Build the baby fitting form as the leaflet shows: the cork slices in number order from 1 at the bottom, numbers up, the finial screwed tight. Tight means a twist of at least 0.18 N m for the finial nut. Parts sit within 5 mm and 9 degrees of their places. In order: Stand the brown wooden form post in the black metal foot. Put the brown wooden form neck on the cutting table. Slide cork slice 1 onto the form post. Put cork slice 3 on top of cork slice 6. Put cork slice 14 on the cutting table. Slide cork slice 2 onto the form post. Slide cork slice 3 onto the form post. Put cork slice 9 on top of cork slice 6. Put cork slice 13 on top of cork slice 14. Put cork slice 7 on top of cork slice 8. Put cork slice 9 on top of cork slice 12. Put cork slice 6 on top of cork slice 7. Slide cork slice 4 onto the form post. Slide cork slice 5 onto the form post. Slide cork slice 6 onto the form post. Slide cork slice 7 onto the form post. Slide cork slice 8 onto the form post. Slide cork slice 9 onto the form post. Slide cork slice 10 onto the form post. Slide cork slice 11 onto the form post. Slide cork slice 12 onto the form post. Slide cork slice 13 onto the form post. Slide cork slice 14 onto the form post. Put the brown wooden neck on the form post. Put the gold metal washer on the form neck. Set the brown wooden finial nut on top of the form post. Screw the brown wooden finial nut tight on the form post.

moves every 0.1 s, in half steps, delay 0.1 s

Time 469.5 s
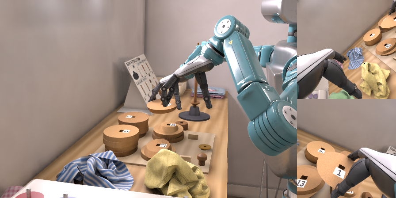C514 R520583582486598487416496554096t515485622i522611622m504603625e571539640 L529559485500600500597500478096t515512623i521394624m504394625e569557426

R528440591501482498500e573474587
R526440588500482500500e580476581
R526442588500482500500e584480572
R526442590501482498500e587484565
R528440591501484498500
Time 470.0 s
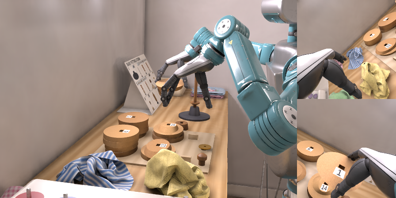C514 R527567606489598485408496539096t515485622i522611622m504603625e591533663 L529559485500600500597500478096t515512623i521394624m504394625e569557426

R528440589500484500500
R526440588500482500500
R526440590500482500500
R528440591501482498500
R528440589501482498500
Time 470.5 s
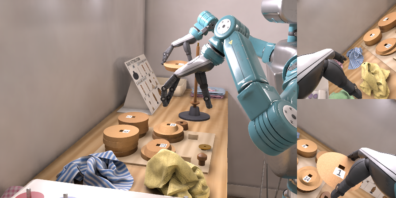C514 R535551629492598483403496524096t515485622i522611622m504603625e614531675 L529559485500600500597500478096t515512623i521394624m504394625e569557426

R526440588500482500500
R526442590500482500500
R528442591500482500500t501525505i497480506
R528440589501482498500
R526442584503484499500e506482496
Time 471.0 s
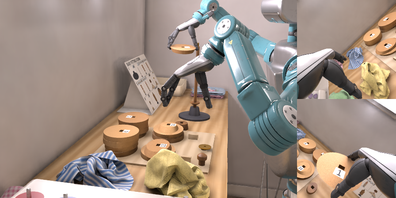C514 R542535654495598481400496507096t515485622i522611622m504603625e625530678 L529559485500600500598500478096t515512623i521394624m504394625e569557426

R522450573502484501500e497480497
R518462558502488501500e497486497
R509482530
R503494508
R500500500501500498500
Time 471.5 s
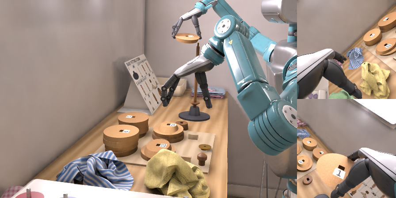C514 R547525668496598482400496497096t515485622i521610622m503602625e625527677 L529559485500600500598500478096t515512623i521394624m504394625e569557426

hold
hold
R518502519496500500500
R539506541489500500500
R555508559485500500500
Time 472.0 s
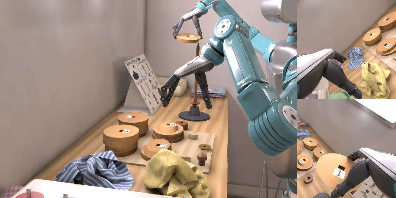C514 R549525670497598479400496496096t515485622i521610622m503602625e626527677 L529559485500600500598500478096t515512623i521394624m504394625e569557426

R559508565483500499500
R554508557485500500500
R541506545487500499500
R524504526
hold
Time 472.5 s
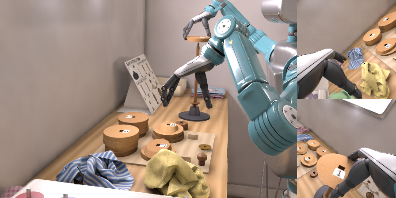C514 R562527684497594467400496497096t515485622i521610622m503602625e634530679 L529559485500600500598500478096t515512623i521394624m504394625e569557426

hold
hold
hold
R500504500
R500508500497500501500
R500508500
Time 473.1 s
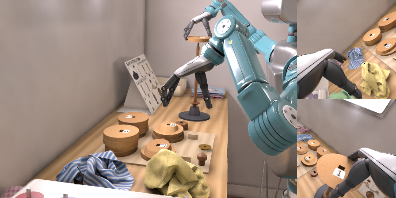C514 R563527685498594467400496497096t515485622i521610622m503602625e635530679 L529559485500600500598500478096t515512623i521394624m504394625e569557426

R500508500
R500508500
R500508500i498482505m502493501
R500508500
R500508500
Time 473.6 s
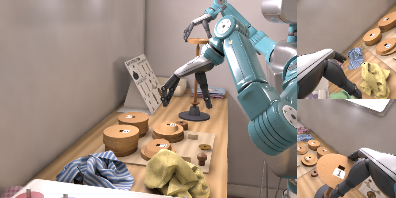C514 R563530685497594466400496497096t515485622i521610622m503602625e636531679 L529559485500600500598500478096t515512623i521394624m504394625e569557426

Rt499525504m502483500
R499500502i497498500m503480500
hold
R500500500t498523504i497500500m504484501
hold
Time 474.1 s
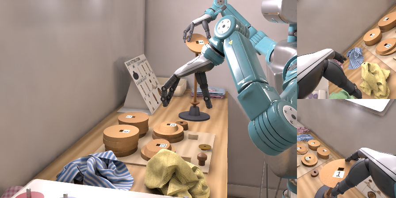C514 R562530685497594465400496497095t516490624i522595627m502606625e636532679 L529559485500600500598500478096t515512623i521394624m504394625e569557426

hold
hold
R499486502
R499474502t498520503i497497501
R500480500m504480501
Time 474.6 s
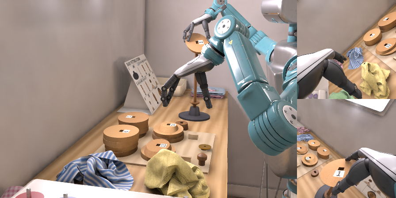C514 R563529685497594465400496497096t515492624i522597627m503609625e636531679 L529559485500600500598500478096t515512623i521394624m504394625e569557426

Rt500518502i499492501m500486500
Rt502510500i501490501m498496500
Rt501484497i502507498m498500500
Rt500487497i501505497
Rt500486497i501502497
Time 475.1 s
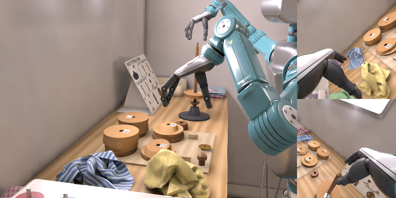C514 R563527685497594466400496497061t515513627i521588628m504590626e634530679 L529559485500600500598500478096t515512623i521394624m504394625e569557426

Rt500497499i500500499
Rt500502500i500497500
Rt500507500i500496500m500497499
Rt501515500i500490500m500495499
Rt500500499i500499500m500501500
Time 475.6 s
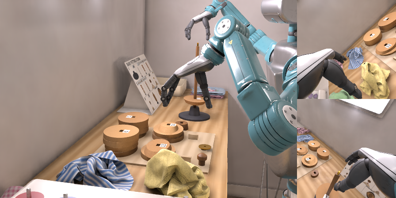C514 R563527685497594466400496497073t515503625i521591626m504590626e634530679 L529559485500600500598500478096t515512623i521394624m504394625e569557426

Rt500497500m500502500
hold
Rt500498500i500501500
R501482492t500494500i500505500m500505500
R503452479t500489500i500510500m500511500
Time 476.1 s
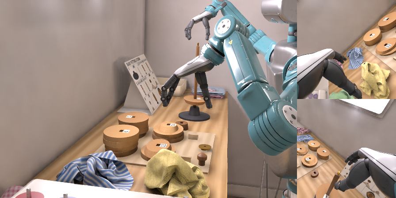C514 R563527685497594466400496497071t515504625i521589626m504590625e634530679 L529559485500600500598500478096t515512623i521394624m504394625e569557426

R503448449t500485498i500512499m500516500
R505472415t500483495i500517495m500517497
R494504401t500483493i500518492m500516494
R476530406500502500500t501483491i500518490m500517490
R454552421503504499500t500488493i500513492
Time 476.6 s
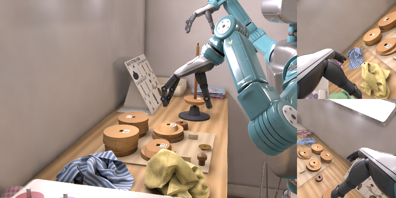C514 R563519669497594466400496497096t515484621i521609622m504610623e634529679 L529559485500600500598500478096t515512623i521394624m504394625e569557426

R441566437503504499500t498493496
R433574448502504501500t500497498m500502499
R431576454502506501500t500499499
R431576454504506502500e474506499
R430576451504504500500
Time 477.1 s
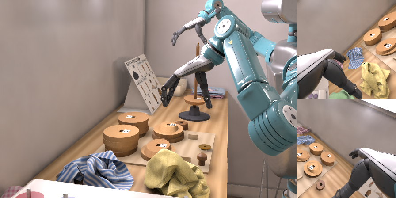C514 R548536652496595469400496501096t515472614i521622614m504622615e631533679 L529559485500600500598500478096t515512623i521394624m504394625e569557426

R432574452504504500500
R431578454504506500500
R431576454504506502500
R432574452504506502500
R431576454504506502500
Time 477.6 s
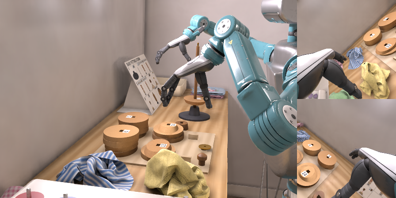C514 R529556639496596473400497506096t515472614i521622614m504622616e619536677 L529559485500600500598500478096t515512623i521394624m504394625e569557426

R431576454504506500500
R431576454504504500500e433516473
R431576454505504502500
R431574454505506502500
R431576454504506500500
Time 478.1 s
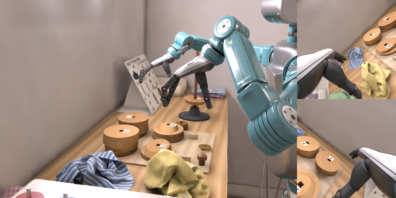C514 R511576627495597477401497510096t515472614i521622614m504622616e601541670 L529559485500600500598500478096t515512623i521394624m504394625e569557426

R431576454504506500500
R431576454505506502500
R435570458505506502500
R446560465
R462540477504504502500
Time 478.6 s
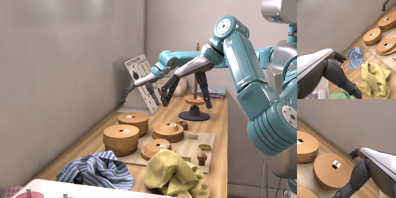C514 R493596615494598481401497515096t515472614i521622614m504622616e584550656 L529559485500600500598500478096t515512623i521394624m504394625e569557426

hold
R496502500
R499500502500500500500
hold
hold
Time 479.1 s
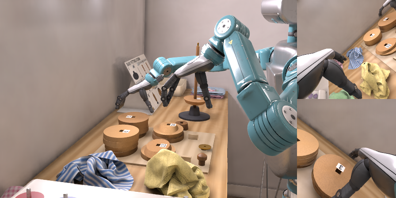C514 R488601612493598483401496516096t515472614i521622614m504622616e580552651 L529559485500600500597500478096t515512623i521394624m504394625e569557426

R499510502
R499526502e501506498
R499540502e500510496
R499540502
R500530500
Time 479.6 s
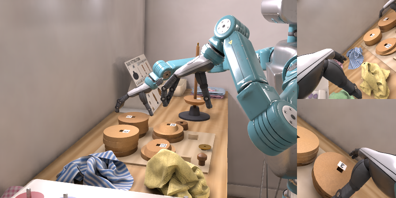C514 R488605612493598483401496516096t515472614i521622614m504622616e580553651 L529559485500600500598500478096t515512623i521394624m504394625e569557426

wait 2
R500500500
Rt500501500
Rt500505503i500494504m500494504
Rt500505504i500488508m500488508
Rt500499500i500488508m500488508
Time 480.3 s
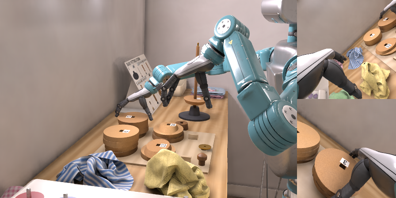C514 R488609612493598483401496516096t515473614i521621614m504621616e580555650 L529559485500600500598500478096t515512623i521394624m504394625e569557426

Ri500501499m500488506
Rt500504501i499496501m500502498
Rt500513506i499493502m500503497
Rt500520508i499487505m500500498
Ri500486505m500495500
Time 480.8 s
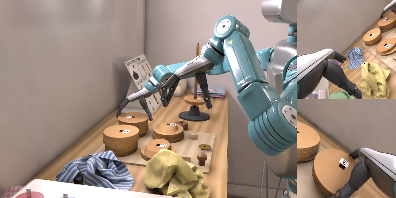C514 R488609612493598483401496516096t516475616i521617618m504613621e580555650 L529559485500600500598500478096t515512623i521394624m504394625e569557426

Rt500519506i500483506m500492502
R500500500
R500498500
R500492500
R500484500
R500466496500498500500
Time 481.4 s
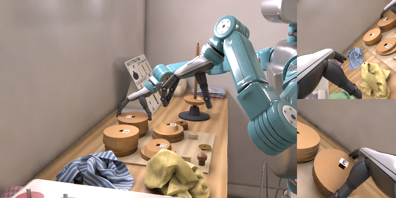C514 R488608612494598483401496516096t515478617i522616618m504611622e580555650 L529559485500600500598500478096t515512623i521394624m504394625e569557426

R501448487
R505448465500494500500
R509464434497488501500
R508478412497488501500
R505486406498490499500e471492461
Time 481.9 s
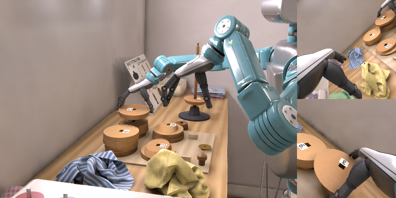C514 R489598602494598481401496510096t515478618i522616618m504611622e578551650 L529559485500600500598500478096t515512623i521394624m504394625e569557426

R496492404e465492450
R488498405498500499500e464496438
R477506409500508500500e462502424
R466508413502514501500t500516505i498483506e461500410
R463514425502518501500
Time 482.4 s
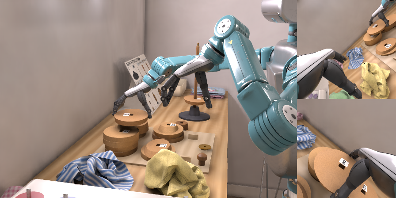C514 R486597577495598481401497511096t515479618i522616618m504611622e569550635 L529559485500600500598500478096t515512623i521394624m504394625e569556426

R464512443502518501500
R475510467502514501500
R489504486
hold
hold
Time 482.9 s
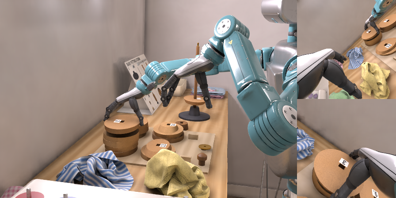C514 R480599566493598483402497522096t515478618i521616618m504611622e564550616 L529559485500600500598500478096t515512623i521394624m504394625e569557426

hold
hold
R499512502495500502500
R501522503490500502500
R501524503t499515505i499482506m501493502
R500518500497498501500
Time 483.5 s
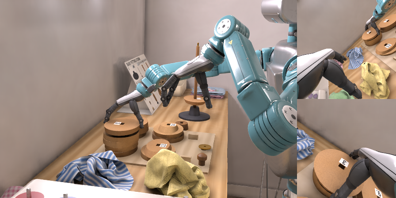C514 R480603566492597479402496522096t515478618i521616618m504611622e564553618 L529559485500600500598500478096t515512623i521394624m504394625e569557426

R501512498
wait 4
Rt498508503i499491504m501497501
Rt501500500i500500501m500499500
Rt497499499i500501499m500501499
Rt500498499i500501499m500501499
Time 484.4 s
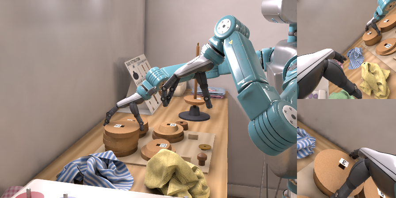C514 R480604566491597478402496521096t515478617i522618618m504612622e565554618 L529559485500600500598500478096t515512623i521394624m504394625e569557426

Rt502497498i500501498m500502498
Rt502497498i500502498m500503498
Rt499495496i499505495m500509493
Rt499494496m500508495
Rt499498498i500502498
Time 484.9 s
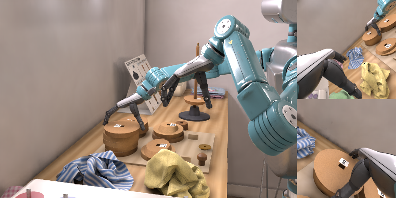C514 R480605566491597478402496521096t515472614i521622614m504619617e565554618 L529559485500600500598500478096t515512623i521394624m504394625e569557426

Ri500500501
R500498500t501501501
Ri500499501
R499482502
R501456503
R509450524499496502500
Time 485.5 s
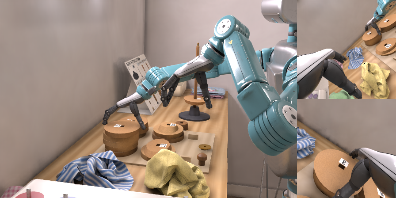C514 R480603566491597478402496521096t515471613i521622614m504622615e565554619 L529559485500600500598500478096t515512623i521394624m504394625e569557426

R521472557496488505500e520488579
R524498583496486505500e534500596
R525512592498490504500e538508587
R520520592502494501500e536512571
R516524592503498497500e533506558
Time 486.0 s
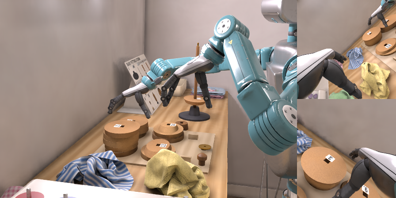C514 R484597582490597476401493513096t515471613i521622614m504622615e571552637 L529559485500600500597500478096t515512623i521394624m504394625e569557426

R511524593504502495500
R508524591506504496500
R507524584506504496500
R504522570507504494500
R503514547
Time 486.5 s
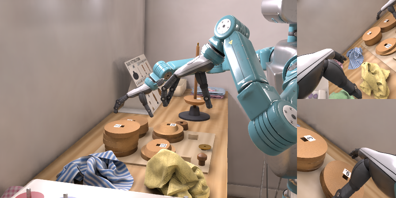C514 R488604606492598480401495514096t515471613i521622614m504622615e579553649 L529559485500600500598500478096t515512623i521394624m504394625e569557426

R502506521503502499500
hold
hold
hold
R523486493501502498500t500505503i500494504m500495504
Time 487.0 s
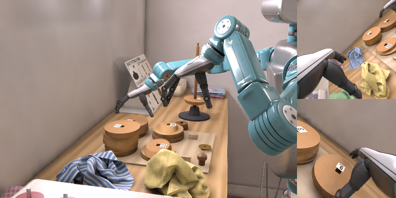C514 R488606612493598483401496516096t515471613i521622614m504622615e580554651 L529559485500600500598500478096t515512623i521394624m504394625e569557426

R551474483501504498500t500511507i500488508m500489508e522482529
R577480475501504498500t500512507i500488508m500488508e533486539
R595496468499506497500i500488507m500487507e538498539
R606506464500506496500i500488505m500487503e537504534
R606508464500506496500t500503502i500488504m500488502e534504528
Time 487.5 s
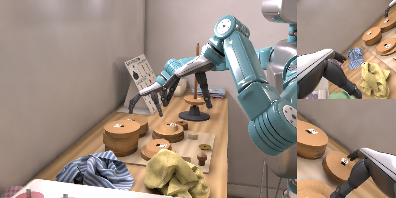C514 R503602607494598483402497519096t515482620i521610622m504610623e586552658 L529559485500600500597500478096t515512623i521394624m504394625e569557426

R593506469500504496500t500505503i500490502m500494501
R575506474500504496500t500509503m500495500
R544504485t500513503m500497500
Rt500507502i500497500m500496500
Ri500500499m500499500
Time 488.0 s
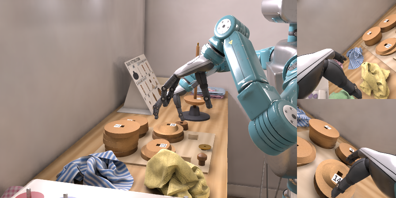C514 R525604600495599484403499523092t515490624i521596626m504598625e593553663 L529559485500600500598500478096t515512623i521394624m504394625e570557426

Rt500502500i500501500
Rt500499499
Rt500500499i499502500m500494499
Rt500497500i497504500m500473492
Rt500495499i496504499m501452471
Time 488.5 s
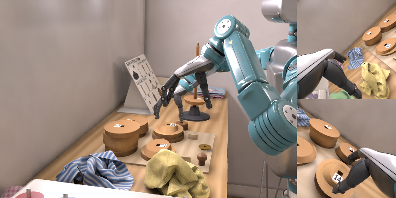C514 R525604600496599483403500523086t515495624i521597625m504596625e593553663 L529559485500600500598500478096t515512623i521394624m504394625e569556426

Rt500494499i495506499m502456455
Rt500495499i497505499m502474462
Ri498504499m501492479
Rm501498493
Rm500500495
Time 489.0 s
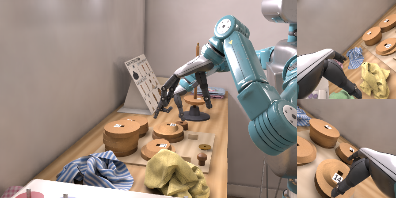C514 R525604600496599483403500523071t515488623i516605624m506544580e593553663 L529559485500600500598500478096t515512623i521394624m504394625e569556426

R500502500t500508502i500498501m500500496
R500520500t500509502i500495502
R500538500498502499500
R500540500t500504500i500495501
R500532500500500500500i500496500
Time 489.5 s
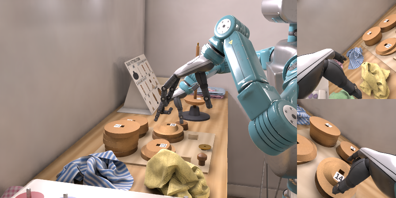C514 R525608600496598483403500524062t515495625i515601625m506543575e593556663 L529559485500600500598500478096t515512623i521394624m504394625e569556426

R500520500i500498500
Ri500501499
Ri500503498
Ri500504498
Rt500503500i500502498
Rt500508500i500509498
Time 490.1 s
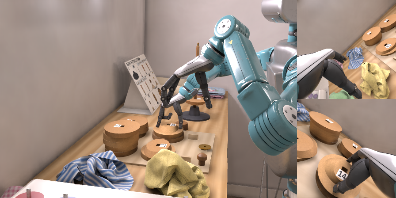C514 R525612600496598483403500524056t515497624i516593627m506543574e593558662 L529559485500600500598500478096t515512623i521394624m504394625e569556426

Rt500513500
Rt500512500
Rt500512500
Rt500504500i500492502m500500499
Rt499500500i500499500m500500499
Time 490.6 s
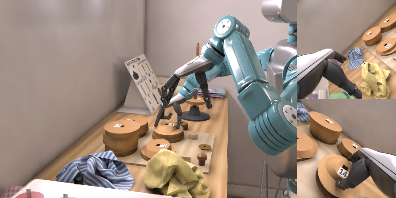C514 R525612600496598483403500524047t516511624i516601625m506543574e593558662 L529559485500600500598500478096t515512623i521394624m504394625e569556426

Rt500501500i500498501
Rt501515499i500491502m500500498
Rt502527496i500479503m500500497
Rt502530494i501472502m500500497
Rm500500497
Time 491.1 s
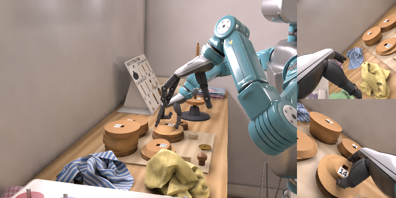C514 R525612600496598483403500524042t516514625i515598626m506544572e593558662 L529559485500600500598500478096t515512623i521394624m504394625e569556426

Ri501472502m500500497
Rm500500497
Rm500500497
hold
R500500500m500500497
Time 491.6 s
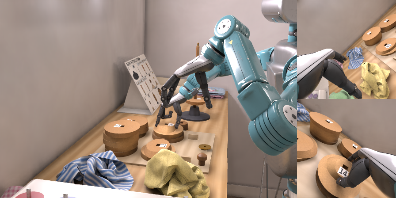C514 R525612600496598483403500524041t516515625i516598626m506544567e593558662 L529559485500600500598500478096t515512623i521394624m504394625e570556426

R500496500
R500490500
R500486500m500501498
R500484500
R500486500
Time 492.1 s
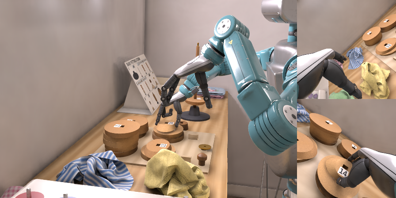C514 R525610600496598483403500524040t516516624i516598626m506544564e593557662 L529559485500600500598500478096t515512623i521394624m504394625e569556426

R498488499
R498490499
R500494500
hold
hold
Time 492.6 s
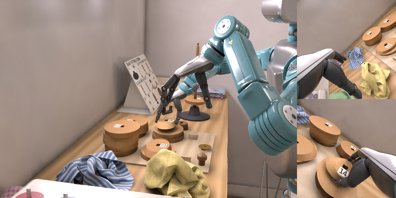C514 R525607600496598483403500524041t515516624i516598626m506545563e593556663 L529559485500600500598500478096t515512623i521394624m504394625e569556426

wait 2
R500486500e497486503
R501470503
R503458517496498500500
R507458538492496499500
R507480569487494499500
